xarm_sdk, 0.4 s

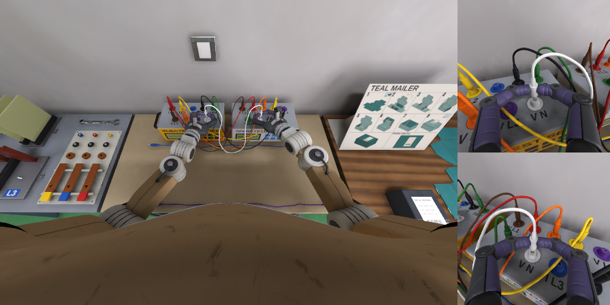R 539 -138 148, 85 39 -34, 42 -91 0, 6, tips 0 -12 129, 0 11 130. L 538 97 149, 94 -25 -24, -26 -97 0, 6, tips 0 12 129, 0 -11 130. Base. Head 0 63. Camera 77 0 671, 45 0 -89, 0 -100 0
right.set_servo_cartesian([539.0, -138.3, 148.2, -179.6, -69.9, 24.3])
right.set_gripper_position(40)
right.move_thumb(0.0, -11.8, 129.4)
right.move_index(0.0, 10.8, 130.3)
left.set_servo_cartesian([538.3, 97.0, 149.4, 179.3, -76.0, -14.4])
left.set_gripper_position(39)
left.move_thumb(0.0, 11.6, 129.5)
left.move_index(0.0, -10.8, 130.4)
base.move(0.0, 0.0, 0.0)
head.move(0.0, 63.0)

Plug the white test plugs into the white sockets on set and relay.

right.set_servo_cartesian([537.3, -139.6, 131.2, -179.3, -69.6, 24.0])
right.set_gripper_position(0)
right.move_thumb(0.0, 8.0, 114.5)
right.move_index(0.0, -19.2, 105.4)
left.set_servo_cartesian([536.1, 97.2, 132.6, 179.4, -75.8, -14.5])
left.set_gripper_position(0)
left.move_thumb(0.0, -8.3, 115.4)
left.move_index(0.0, 19.1, 106.3)
base.move(0.2, 0.0, 0.0)
head.move(-0.2, 62.8)
